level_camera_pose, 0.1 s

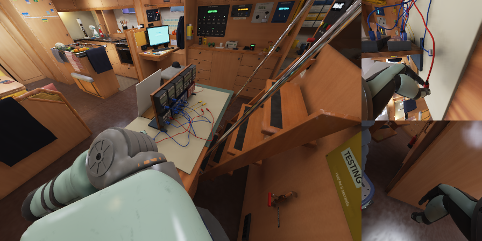R 265 879 -327, 0 100 0, 79 0 61, 13, tips 13 22 105, 13 57 105, 6 37 62. L -281 581 472, -57 75 34, -51 0 -86, 1, tips 13 -30 105, 13 -51 106, 6 -37 54. Base. Head 62 42. Camera 1469, -3 68 73, 100 4 0
R566720168500600500579500561013t500500500i500500500m500500500 L430645368443575534449500414001t500500500i500500500m500500500 B500500500 E500500

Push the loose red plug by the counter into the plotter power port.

Rt500499500 L430643368443575534449500414000t501490497i502510497
